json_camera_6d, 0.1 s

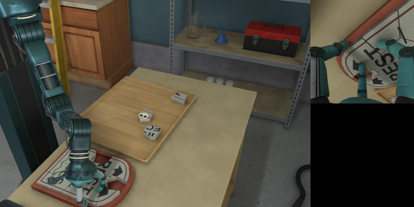R -232 305 1041, 4 79 61, 6 -61 79, 67, tips 0 -41 153, 37 22 152, -36 21 152. Base. Camera 899, -2 -81 -59
{"arm": {"position": [-0.232, 0.305, 1.041], "rotation": [-0.998, -0.005, 0.070, 0.058, -0.615, 0.787], "gripper": 0.067, "thumb": [0.000, -0.041, 0.153], "index": [0.037, 0.022, 0.152], "middle": [-0.036, 0.021, 0.152]}, "base": [0.000, 0.000, 0.000]}

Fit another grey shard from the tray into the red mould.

{"arm": {"position": [-0.231, 0.299, 1.040], "rotation": [-0.998, -0.002, 0.067, 0.054, -0.615, 0.787], "gripper": 0.071, "thumb": [0.000, -0.042, 0.153], "index": [0.043, 0.025, 0.153], "middle": [-0.037, 0.022, 0.152]}, "base": [0.000, 0.000, 0.000]}
